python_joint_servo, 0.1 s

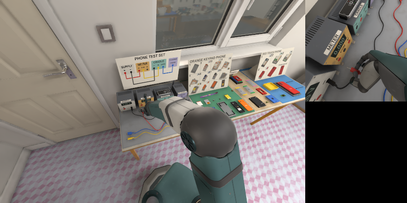R joints -72 34 107 15 116, 217 577 46, -35 71 -62, 67 -28 -69, 1, tips 18 36 106, 20 58 107, 7 45 62. Torso joints 473. Base. Head 46 52. Camera -8 227 696, 43 44 -79, 72 -70 0
arm.servo_j([-1.265, 0.588, 1.862, 0.260, 2.018])
arm.gripper.move(0.001)
arm.move_thumb(0.018, 0.036, 0.106)
arm.move_index(0.020, 0.058, 0.107)
arm.move_middle(0.007, 0.045, 0.062)
torso.move(0.473)
base.move(0.000, 0.000, 0.000)
head.move(0.802, 0.909)

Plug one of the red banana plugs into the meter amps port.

arm.servo_j([-1.254, 0.650, 1.786, 0.290, 2.091])
arm.gripper.move(0.000)
arm.move_thumb(0.019, 0.045, 0.101)
arm.move_index(0.020, 0.051, 0.103)
arm.move_middle(0.007, 0.044, 0.063)
